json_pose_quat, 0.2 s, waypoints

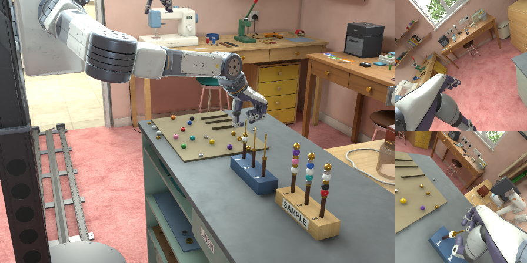R 524 -417 142, 0 0 -100, 96 29 0, 13, tips 17 27 106, 18 67 107, 6 44 74, -10 40 66, -21 39 60. L 500 375 385, 0 0 -100, -96 -29 0, 96, tips 15 12 123, 21 -106 124, 4 -106 125, -13 -107 122, -28 -104 102. Base. Camera -22 -1452 591, 33 87 -37, 93 -36 0
{"right": {"position": [0.524, -0.417, 0.142], "rotation": [0.001, 0.596, 0.803, 0.001], "gripper": 0.013, "thumb": [0.017, 0.027, 0.106], "index": [0.018, 0.067, 0.107], "middle": [0.006, 0.044, 0.074], "ring": [-0.010, 0.040, 0.066], "little": [-0.021, 0.039, 0.060]}, "left": {"position": [0.500, 0.375, 0.385], "rotation": [0.001, 0.802, -0.597, 0.000], "gripper": 0.096, "thumb": [0.015, 0.012, 0.123], "index": [0.021, -0.106, 0.124], "middle": [0.004, -0.106, 0.125], "ring": [-0.013, -0.107, 0.122], "little": [-0.028, -0.104, 0.102]}, "base": [0.000, 0.000, 0.000]}

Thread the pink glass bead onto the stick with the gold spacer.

{"right": {"position": [0.519, -0.404, 0.186], "rotation": [0.004, 0.601, 0.799, 0.001], "gripper": 0.015, "thumb": [0.017, 0.026, 0.106], "index": [0.018, 0.068, 0.107], "middle": [0.006, 0.044, 0.073], "ring": [-0.010, 0.041, 0.065]}, "left": {"rotation": [0.001, 0.801, -0.598, 0.001]}, "base": [0.000, 0.000, -0.001]}
